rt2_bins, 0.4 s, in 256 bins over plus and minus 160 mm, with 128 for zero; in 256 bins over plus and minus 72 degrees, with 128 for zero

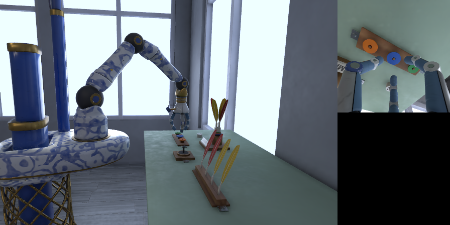R 535 102 68, 0 0 -100, 25 97 0, 55, tips 0 -35 146, 31 18 147, -31 18 147. Base. Camera 35 -977 345, 36 92 -16, 93 -37 2

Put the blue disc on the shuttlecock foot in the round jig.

0 126 129 106 128 128 128 180 128 133 128 124 125 128 132 125 128 128 128 128
